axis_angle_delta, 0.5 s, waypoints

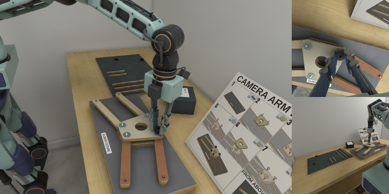R 548 -429 102, 0 1 -100, 50 -87 0, 22. Base. Camera 302 -897 541, 33 78 -53, 93 -36 5

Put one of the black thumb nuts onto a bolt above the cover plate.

position: -0.1 0.0 -0.1; rotation: 0.00 0.00 1.00 33.0; gripper: 3.7
base: 0.0 0.0 0.0
